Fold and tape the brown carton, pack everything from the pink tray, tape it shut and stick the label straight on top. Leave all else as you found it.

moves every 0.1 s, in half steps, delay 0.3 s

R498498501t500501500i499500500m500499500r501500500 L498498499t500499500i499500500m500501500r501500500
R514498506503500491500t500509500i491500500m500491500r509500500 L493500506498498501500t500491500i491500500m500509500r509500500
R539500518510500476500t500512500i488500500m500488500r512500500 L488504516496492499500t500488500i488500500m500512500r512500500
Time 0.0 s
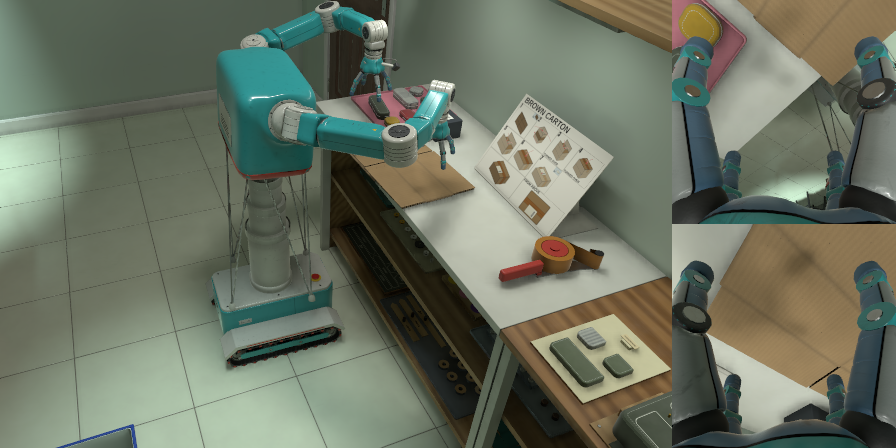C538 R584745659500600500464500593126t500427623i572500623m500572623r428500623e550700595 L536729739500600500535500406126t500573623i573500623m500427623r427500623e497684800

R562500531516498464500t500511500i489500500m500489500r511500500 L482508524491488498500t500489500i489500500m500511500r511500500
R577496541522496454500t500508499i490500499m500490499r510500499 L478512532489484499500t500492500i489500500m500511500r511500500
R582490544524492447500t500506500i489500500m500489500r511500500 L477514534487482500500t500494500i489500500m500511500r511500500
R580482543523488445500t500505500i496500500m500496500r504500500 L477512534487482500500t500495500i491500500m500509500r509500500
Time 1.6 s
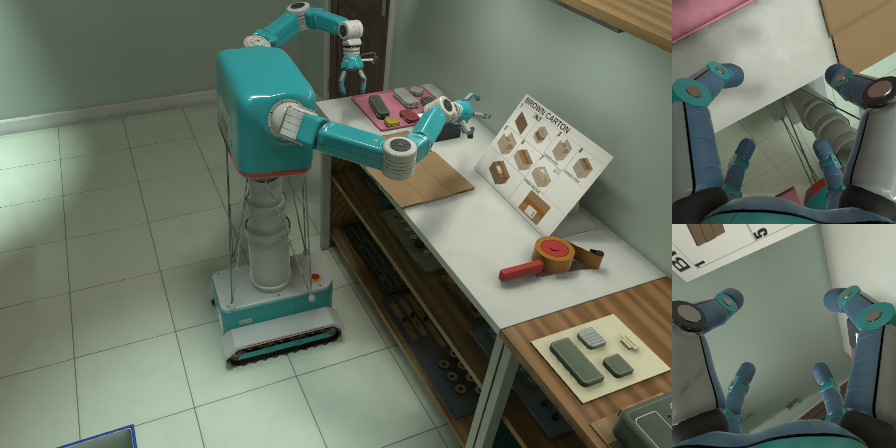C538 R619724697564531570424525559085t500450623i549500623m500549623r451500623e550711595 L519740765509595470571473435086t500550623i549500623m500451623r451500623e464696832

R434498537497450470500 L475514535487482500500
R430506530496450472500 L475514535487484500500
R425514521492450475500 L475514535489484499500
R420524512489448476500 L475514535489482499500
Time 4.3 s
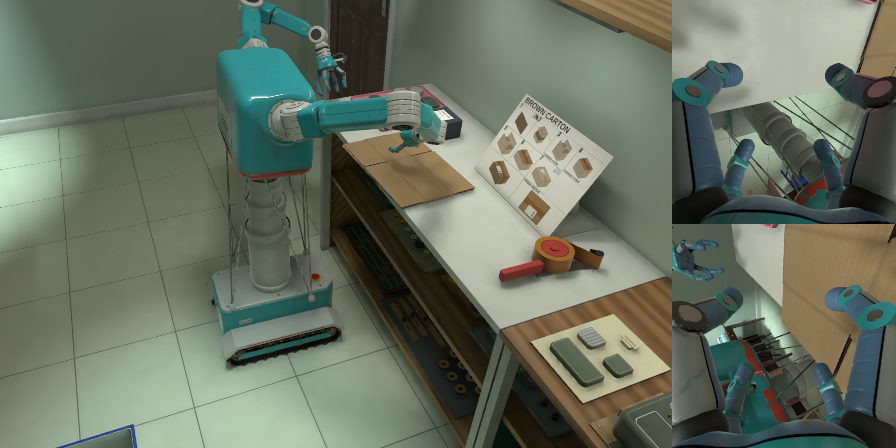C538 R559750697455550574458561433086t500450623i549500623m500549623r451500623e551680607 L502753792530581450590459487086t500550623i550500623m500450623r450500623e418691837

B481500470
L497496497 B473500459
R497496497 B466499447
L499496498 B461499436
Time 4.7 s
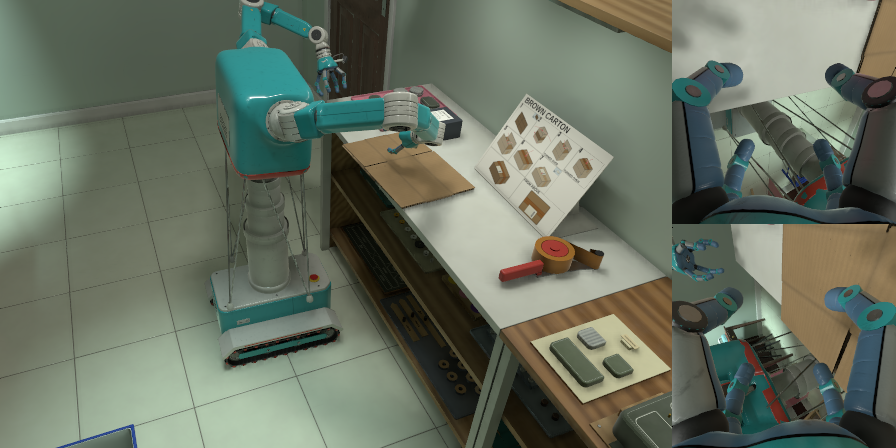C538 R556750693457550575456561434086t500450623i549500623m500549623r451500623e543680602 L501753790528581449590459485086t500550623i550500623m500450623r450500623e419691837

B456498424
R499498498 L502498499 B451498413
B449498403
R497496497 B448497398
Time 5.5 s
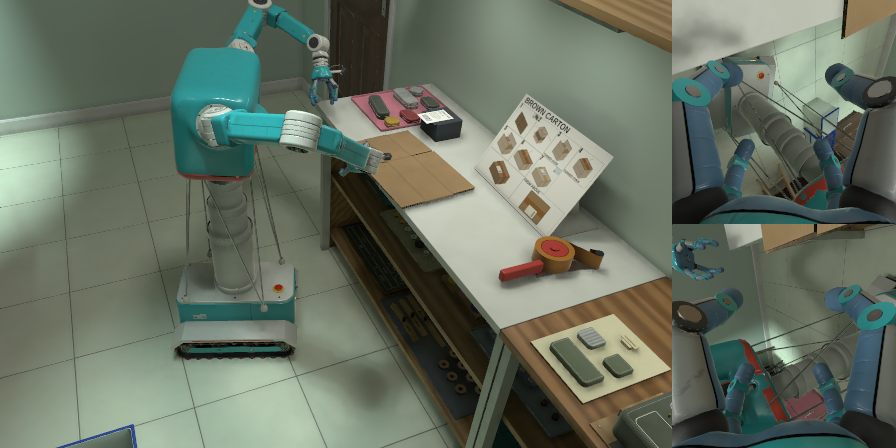C538 R508750648487550586435561455086t500450623i549500623m500549623r451500623e466680569 L492753758509581442578459454086t500550623i550500623m500450623r450500623e432692833

B461491410
B467490418
L501500502 B473489427
R502498501 B480488437
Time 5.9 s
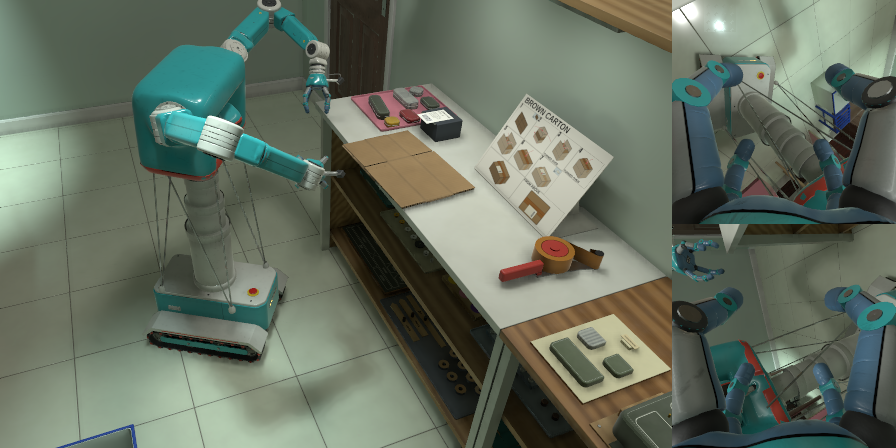C538 R482750633503550587428561467086t500450623i549500623m500549623r451500623e423680562 L485753745498581442569459441086t500550623i550500623m500450623r450500623e440692827

L501498502 B487487450
R502500501500498500500 B494486463
L500498500 B503485476
R502498499 B513484490
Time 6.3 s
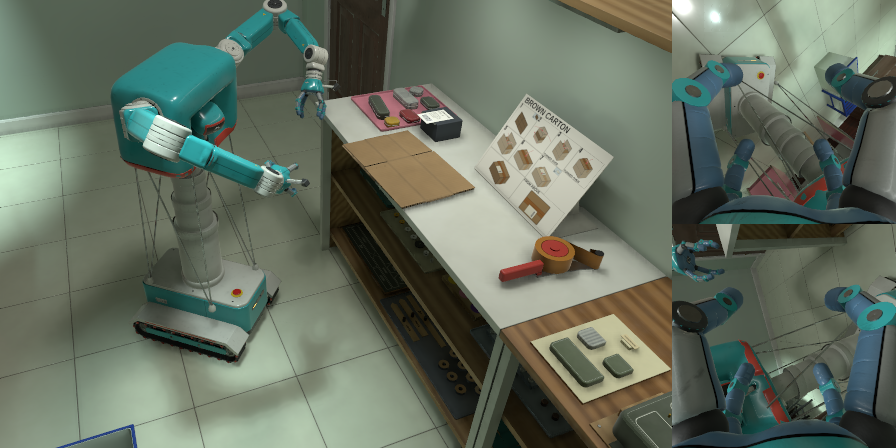C538 R464749624514550585424561477086t500450623i549500623m500549623r451500623e400680561 L481753734491581442561459432086t500550623i550500623m500450623r450500623e447692823

R504500499 L502498501 B522484509
L503500503 B530485521
B537486523
B544487523
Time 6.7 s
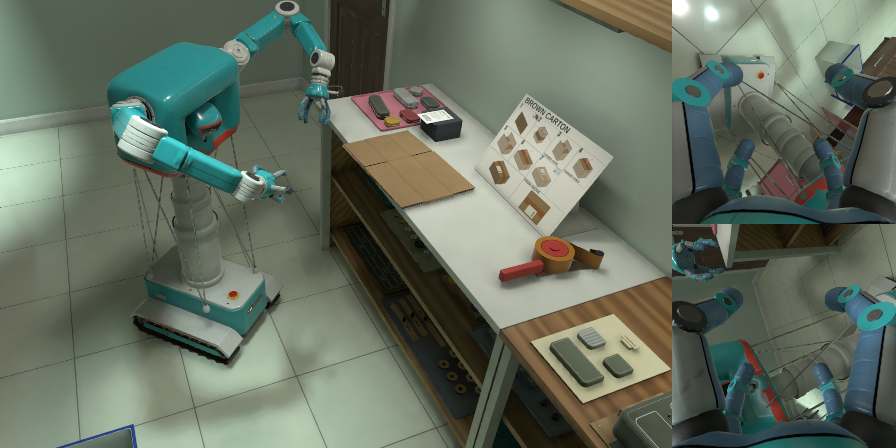C538 R461750616521550584423561482086t500450623i549500623m500549623r451500623e394680558 L488753724486581443555459427086t500550623i550500623m500450623r450500623e461691815

R501498498 B552488523
B558489523
R502498499 B562490524
B566491524
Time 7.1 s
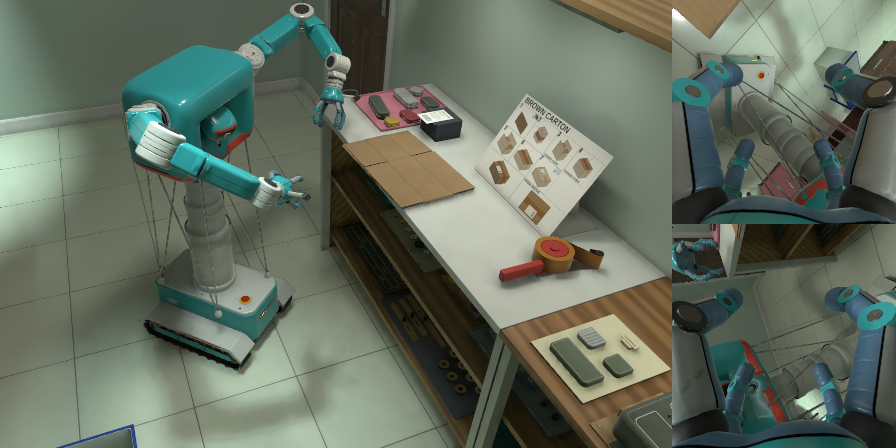C538 R480750608520550584423561482086t500450623i549500623m500549623r451500623e412680550 L507753716486581443555459427086t500550623i550500623m500450623r450500623e479691807

B568493524
B571494524
B571495524
B569496525
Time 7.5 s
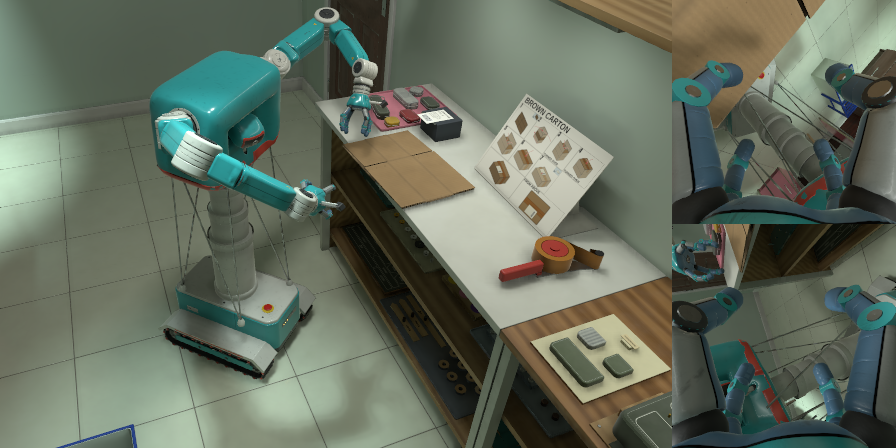C538 R506750597520550584423561482086t500450623i549500623m500549623r451500623e437680539 L532753705486581443555459427086t500550623i550500623m500450623r450500623e504691796

B566498525
L497496503 B564499525
B560500523
B553501521
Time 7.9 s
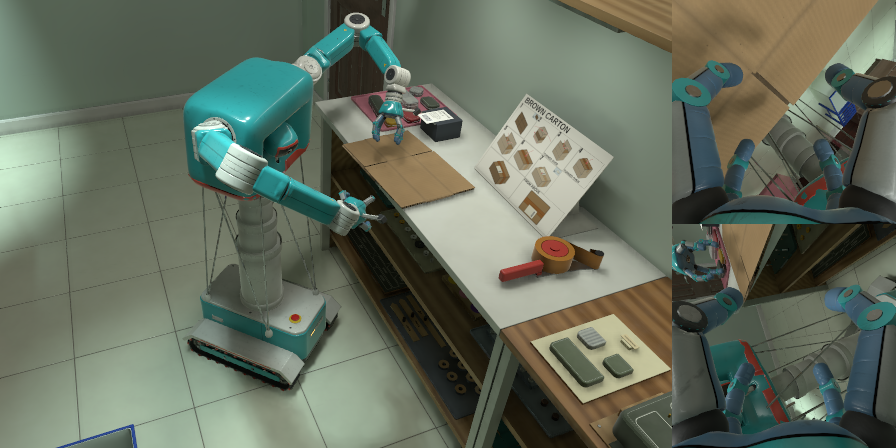C538 R530750586520550584423561482086t500450623i549500623m500549623r451500623e465680527 L556753694486581443555459427086t500550623i550500623m500450623r450500623e531691784

B546501518
L496496501 B538502515
B530502514
B522502511
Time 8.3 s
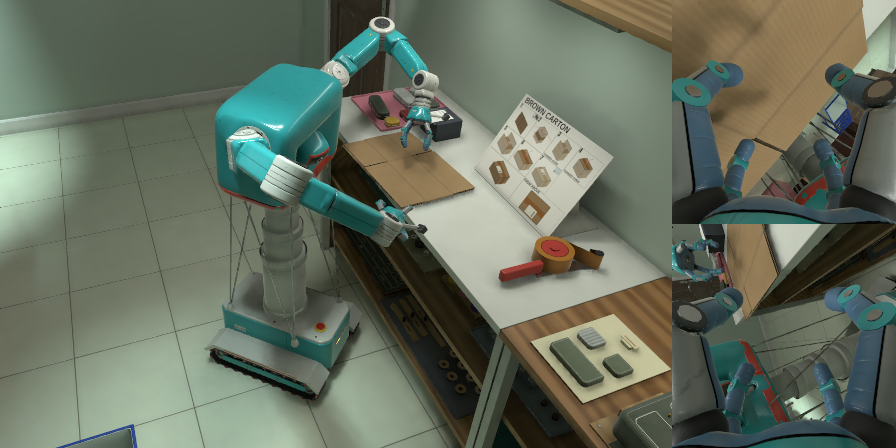C538 R556750577519550585423561481086t500450623i549500623m500549623r451500623e488680518 L580753686487581443556459428086t500550623i550500623m500450623r450500623e550691777

B512503508
B504503507
B500503511
B499504521
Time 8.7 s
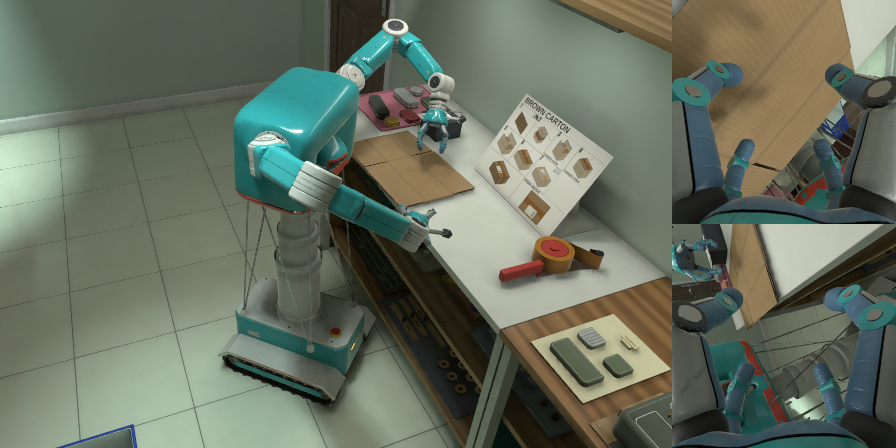C538 R566750575517550585424561479086t500450623i549500623m500549623r451500623e500680514 L588753684488581443558459430086t500550623i550500623m500450623r450500623e556691774

R501498502 B499504534
L499498502 B499505545
R501498502 B500506554
B500508563
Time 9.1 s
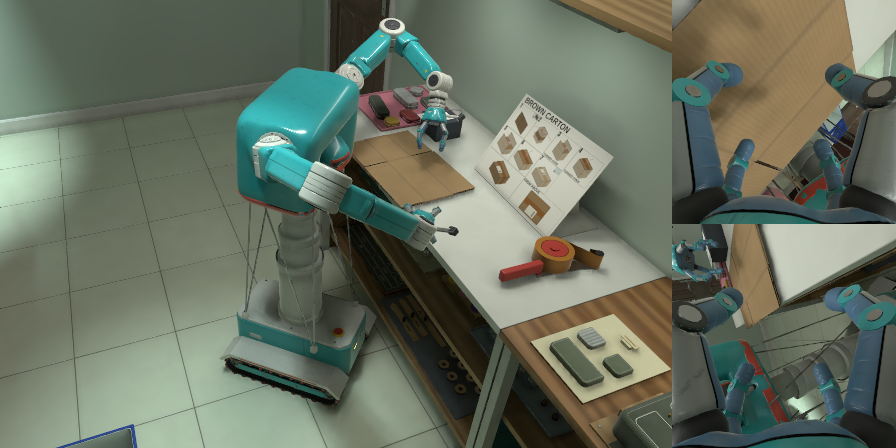C538 R569750579513550586425561476086t500450623i549500623m500549623r451500623e508681515 L586753689491581442561459433086t500550623i550500623m500450623r450500623e548691778

R501498502 L501498502 B500510568
B500512571
L501498502500498500500 B500515571
R500498500 B500517571
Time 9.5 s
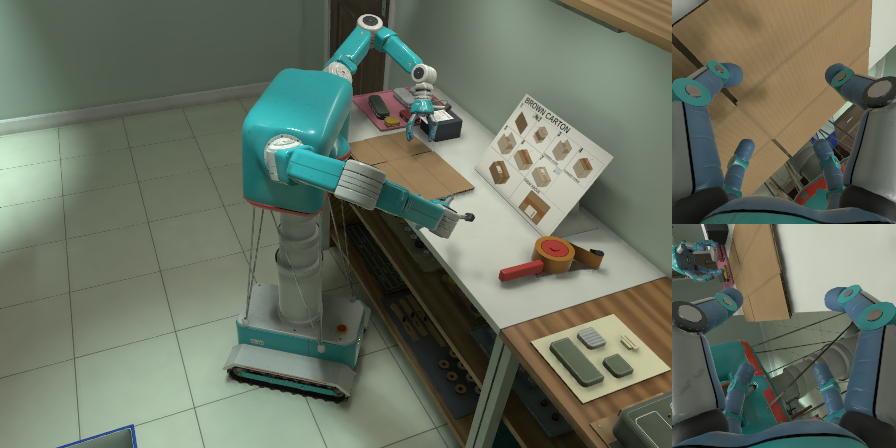C538 R582750597495550587431561461086t500450623i549500623m500549623r451500623e533681522 L575753708503581442574459446086t500550623i550500623m500450623r450500623e522691787

L498498501 B499520567
B498523560
B498525558
B498527551
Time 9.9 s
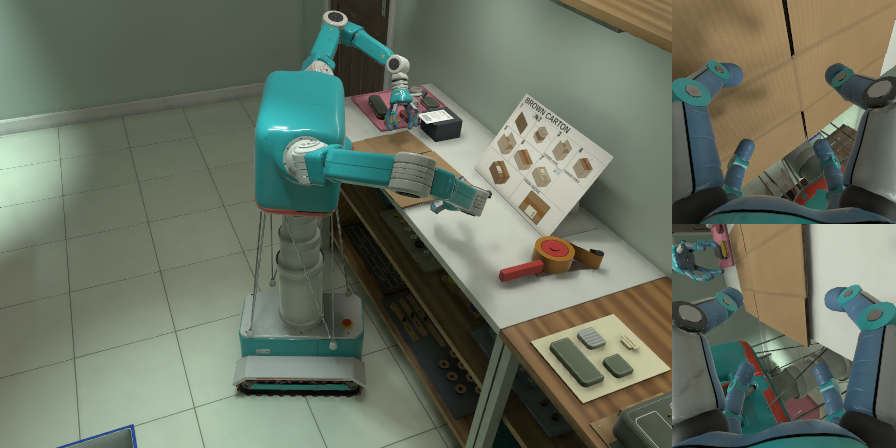C538 R592750619476550583442561446086t500450623i549500623m500549623r451500623e561681535 L561753726516581444584459465086t500550623i550500623m500450623r450500623e491691791

B498529541
B497531530
B496532516
R499498496 L501498498 B496533508
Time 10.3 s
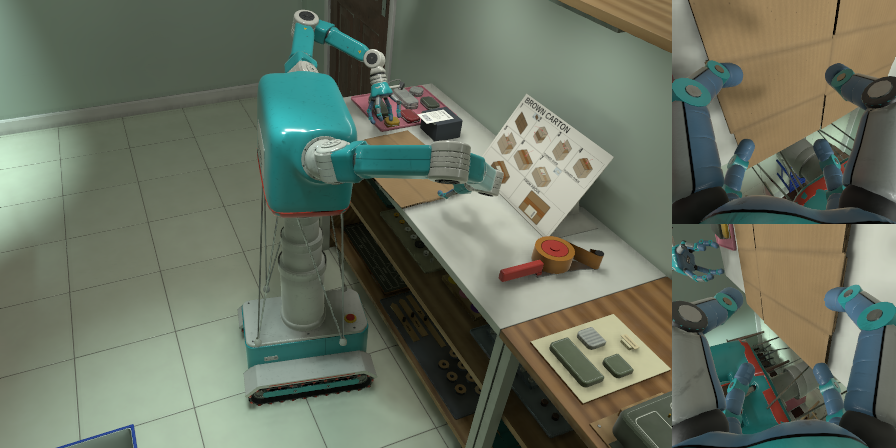C538 R596750637462550578452561437086t500450623i549500623m500549623r451500623e580681549 L548753737526581447589459479086t500550623i550500623m500450623r450500623e468691790

hold
hold
hold
hold
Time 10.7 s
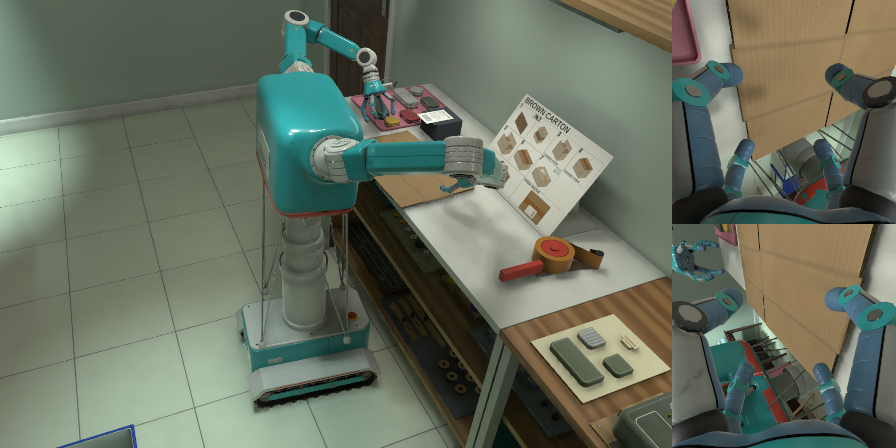C538 R597750640460550577453561436086t500450623i549500623m500549623r451500623e583681551 L546753739527581448589459482086t500550623i550500623m500450623r450500623e465691789

R486524494500502500500 B500500500
R474544489500504500500
R484534490
R490508501 L490496501
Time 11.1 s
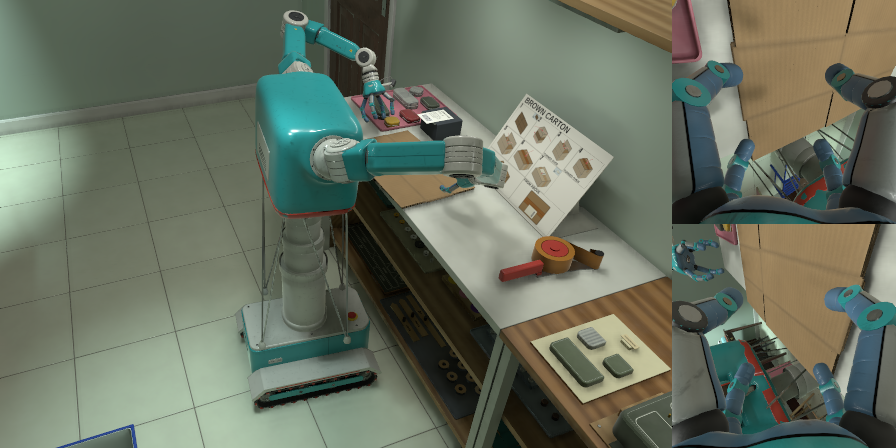C538 R596752639462550578453561437086t500450623i549500623m500549623r451500623e583682550 L547753738527581448589459481086t500550623i550500623m500450623r450500623e467691789

R493496504499498498500
R500498500 L500498500
R501498498500500500500
L500498500
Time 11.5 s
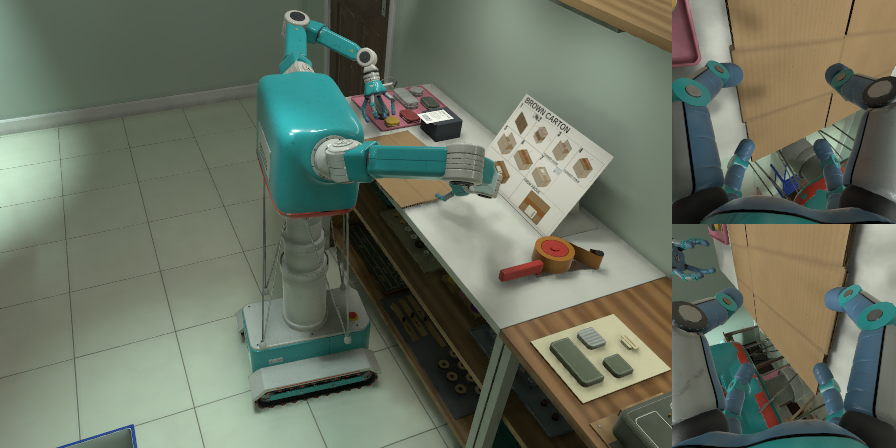C538 R593756639462550578452561437086t500450623i549500623m500549623r451500623e583684549 L545753739527581448589459482086t500550623i550500623m500450623r450500623e464691789

Rt500504500i496500500m500496500r504500500
R498504499495500497500t500512500i488500500m500488500r512500500 L498502499498500499500
R500510500488500493500 L498510499495500497500
R499514502483500491500t500512500i488500500m500488500r512500500 L493514498490500495500
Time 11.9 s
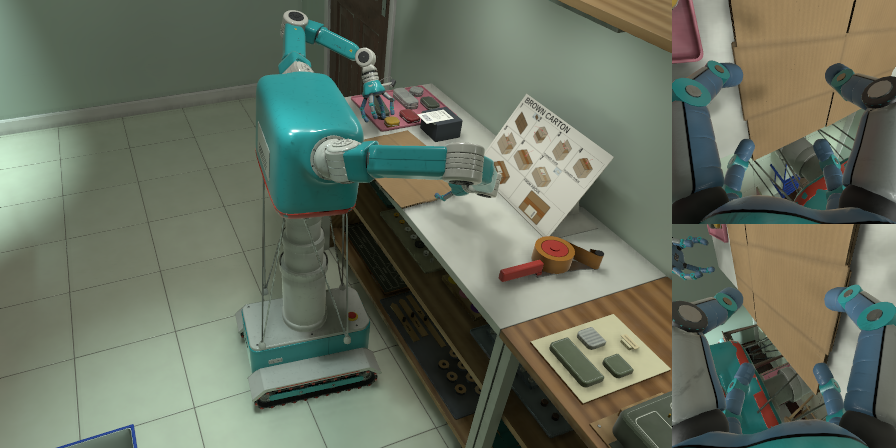C538 R593756638461550577453561437084t500451623i549500623m500549623r451500623e583684549 L545753739527581448589459482086t500550623i550500623m500450623r450500623e464691789

R497516503480500489500t500512500i488500500m500488500r512500500 L489516497489500493500
R496520501478498490500t500512500i488500500m500488500r512500500 L489518497490500495500
R498518501480498489500t500513500i487500500m500487500r513500500 L491518497490500495500
R499514502483500493500t500513500i487500500m500487500r513500500 L491518497488502495500
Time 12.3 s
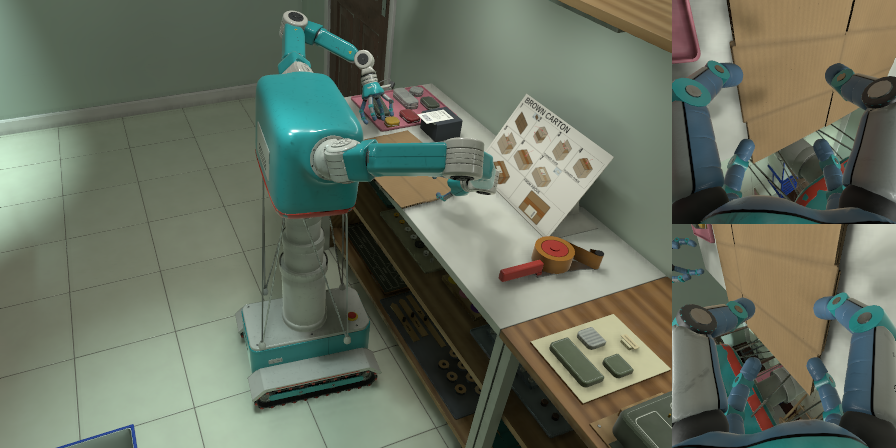C538 R593760638464559572456557431059t500464624i537500623m500537623r463500623e584680553 L545756738529577444588455484086t500550623i550500623m500450623r450500623e463691789

R498510501488500495500t500507500m500490500r510500500 L489518497488502495500
R498512499t500510496i485500494m500485494r515500494 L489518497489500493500
R499516498t500503499i496500499m500496499r504500499 L489518497489500493500
R501518496t500508496i489500495m500489495r511500495 L491518497490500495500
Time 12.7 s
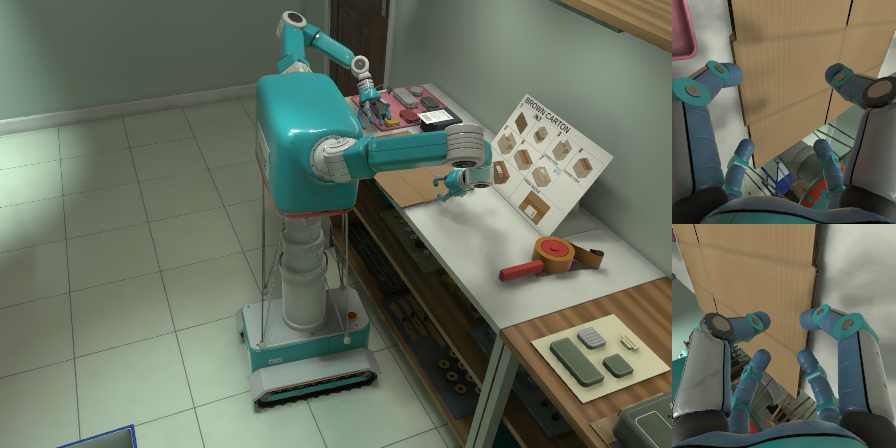C538 R593764639468571562460549423027t500481624i521500624m500521624r479500624e584676559 L543761738532571437586450488086t500550623i550500623m500450623r450500623e462693789

R501518496499500498500t500515492i480500488m500480488r520500488 L491518498490500495500
R501518496t500501500i499500500m500499500r501500500 L491512498493500496500
R501516496t500504498i493500496m500492496r507500496 L494508500495500497500
Rt500493503i507500504m500507504r493500504
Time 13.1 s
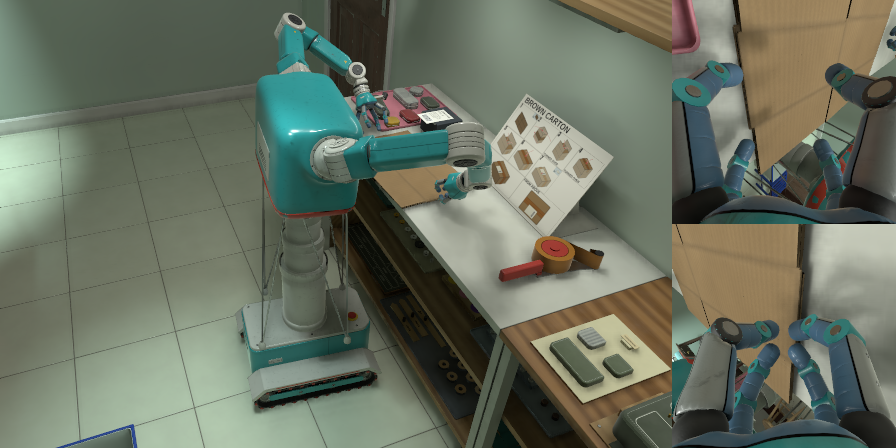C538 R593769638468572562460549422004t500491619i508500618m500508618r492500618e585679560 L541765737535564432584446492086t500550623i550500623m500450623r450500623e461694789

Rt500494504i508500505m500507505r492500505
R498498501t500494504
Rm500504502
hold
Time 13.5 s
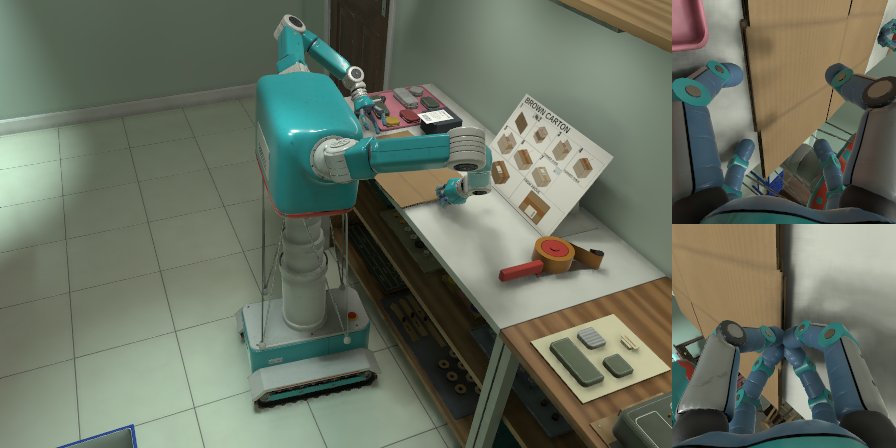C538 R594771637469572562460549422007t500489620i509500619m500510620r491500619e586680560 L540766737536562430583444493086t500550623i550500623m500450623r450500623e460695789

Rm500501500 L499498498
R500498500 L497498497
R500500500 L497498497
hold
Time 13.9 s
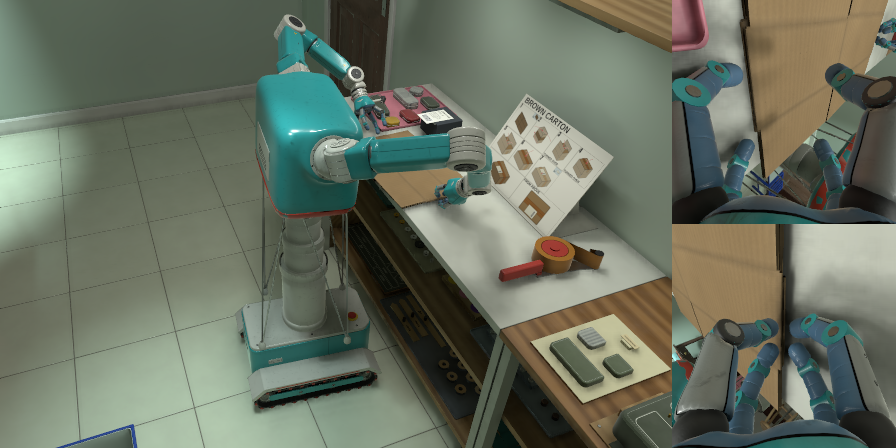C538 R594771637469572562460549422018t500484624i516500623m500515623r484500623e586681560 L540766737536562430583445493086t500550623i550500623m500450623r450500623e461695789

hold
R498498499
hold
hold
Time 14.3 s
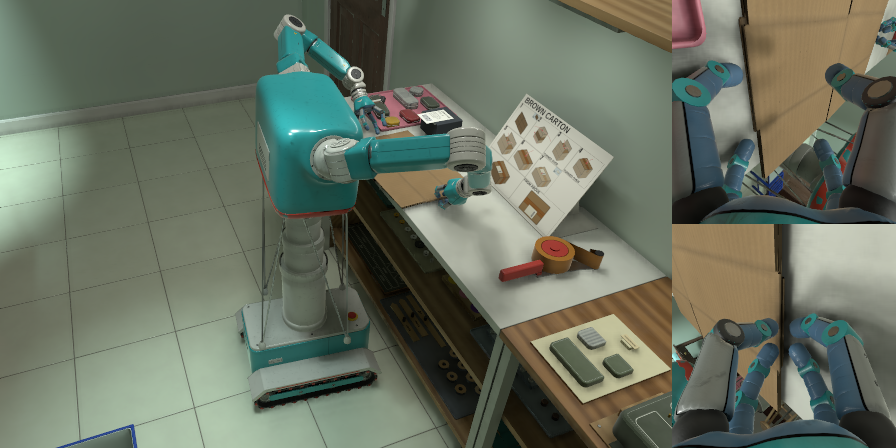C538 R594772638469572562460549422018t500484624i516500623m500515623r484500623e586681560 L540766737536562430583445493086t500550623i550500623m500450623r450500623e460695789

hold
L498498499
R500500500 L497500497
hold
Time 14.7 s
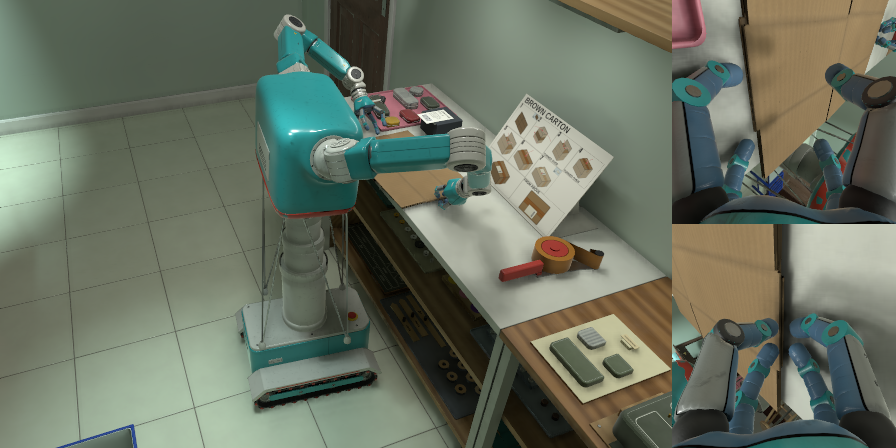C538 R594772637469572562460549422018t500484624i516500623m500515623r484500623e586681560 L540766737536562430583445493086t500550623i550500623m500450623r450500623e460695789

L499498498
hold
R498498499
hold
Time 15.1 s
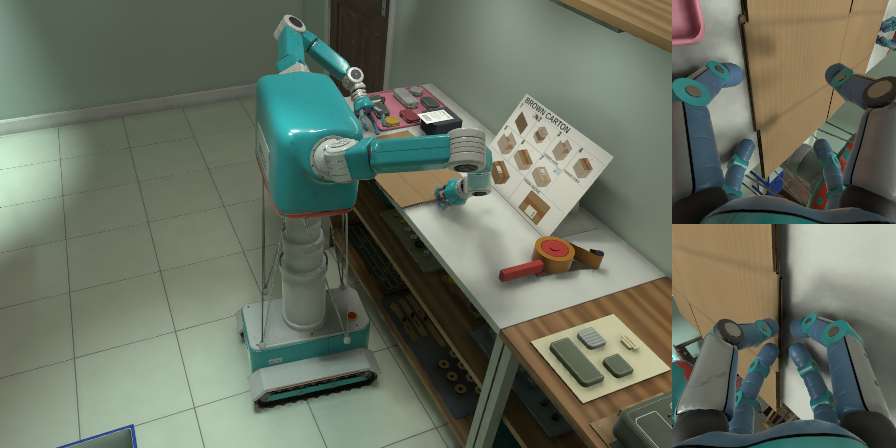C538 R594772637469572562460549422018t500484624i516500623m500515623r484500623e586681560 L540767736536562430583445493086t500550623i550500623m500450623r450500623e461695789

hold
hold
R500498500 L498498499
R500500500
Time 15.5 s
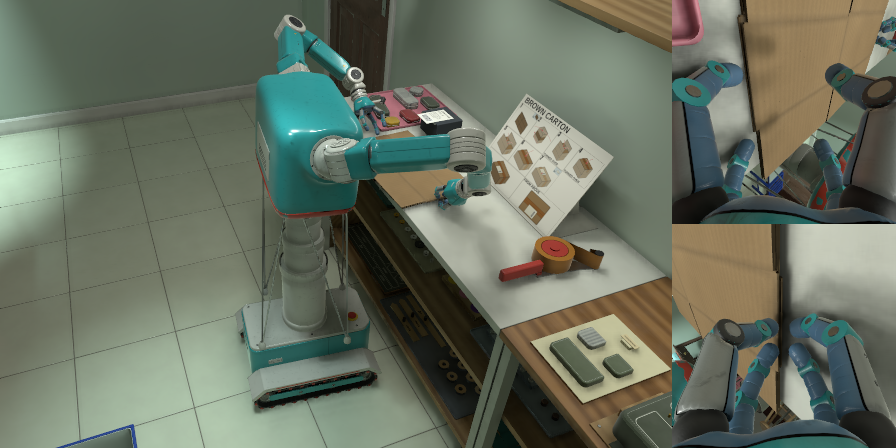C538 R594772637469572562460549422018t500484624i516500623m500515623r484500623e586681560 L540767736536562430583445493086t500550623i550500623m500450623r450500623e461695789

L498500499
R498500501
L498498499
hold
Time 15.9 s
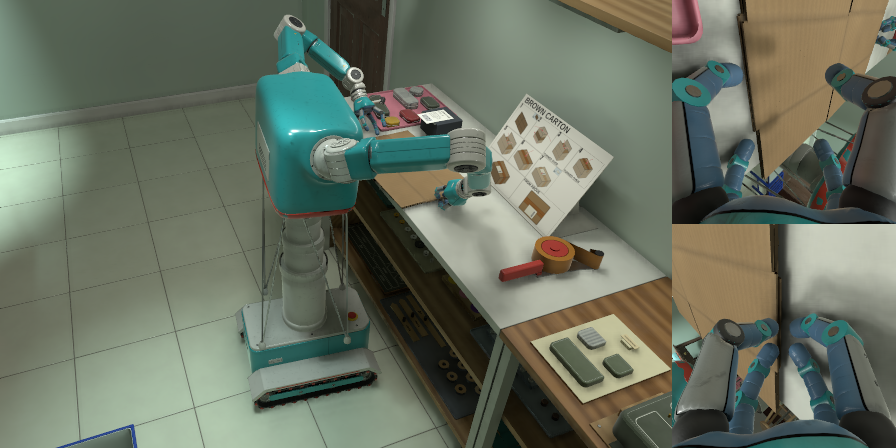C538 R594773637469572562460549422018t500484624i516500623m500515623r484500623e586682560 L540767736536562430583445493086t500550623i550500623m500450623r450500623e460696789

hold
L499498498
hold
R499500498
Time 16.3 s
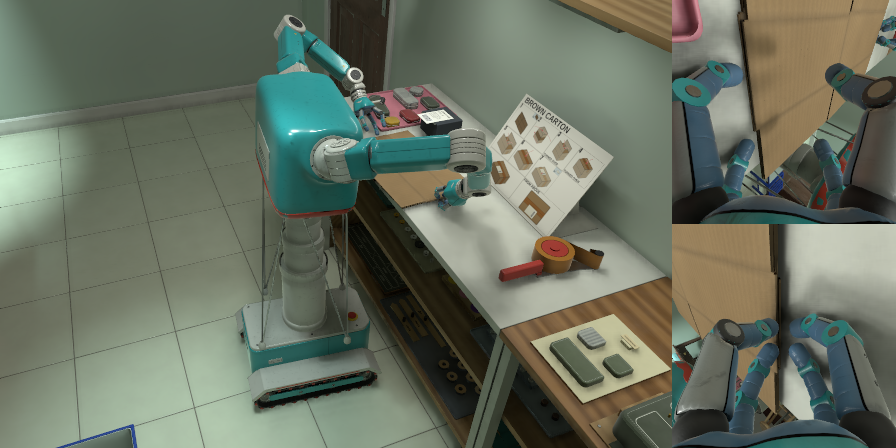C538 R594773638469572562460549422018t500484624i516500623m500515623r484500623e586682560 L540767736536562430583445493086t500550623i550500623m500450623r450500623e460696789

L498498499
L497498497
Ri501500500
hold
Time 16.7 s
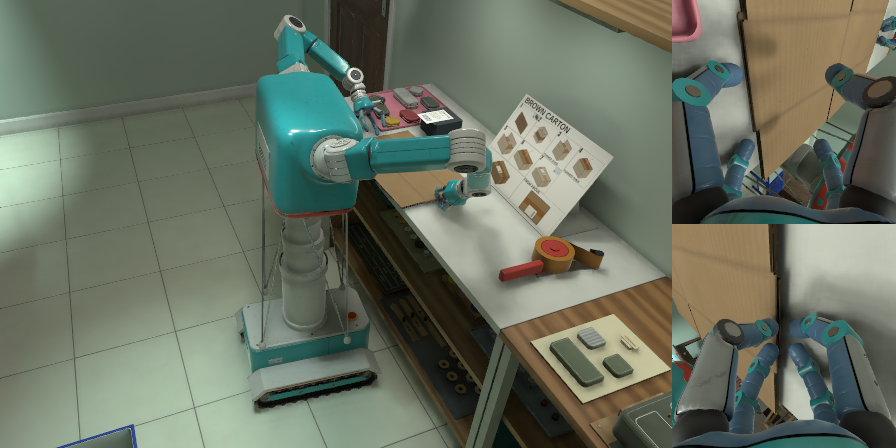C538 R594773637469572562460549422017t500484624i515500623m500515623r484500623e586682560 L540767736536562430583445493086t500550623i550500623m500450623r450500623e461696789

hold
R493498511m500502500 L504500499
R486496523 L507500496
R486496523m500502501 L507500496
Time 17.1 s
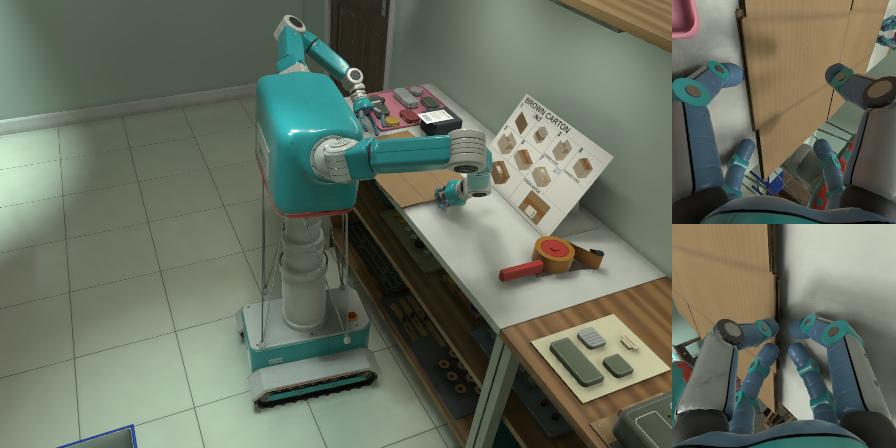C538 R594773637469572562460549422017t500484624i515500623m500515623r484500623e586682560 L539767735536562430583445493086t500550623i550500623m500450623r450500623e460696789

R492494515 L507502496
R495484506
R497470505 Lm500499500
R497458505m500499500 L500500500i502500500
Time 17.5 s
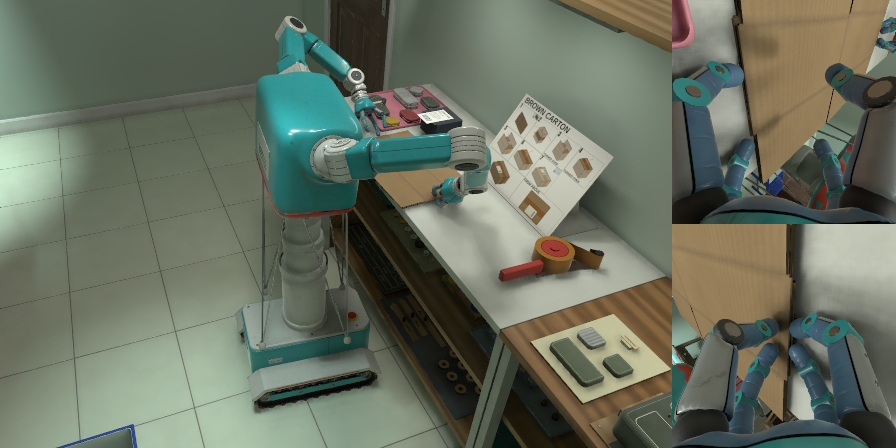C538 R591772641469572562460549422019t500484624i516500623m500516623r484500623e587682562 L541767735536562430583445493085t500550623i549500623m500451623r450500623e462697790

R496450507i499500500 L500500500498500499500m500498500
R491444513 L500500500494500495500
R489438518m500499499 L498500501490500495500
R485434526i498500500m500498499 L498500501488502493500i502500500m500497500
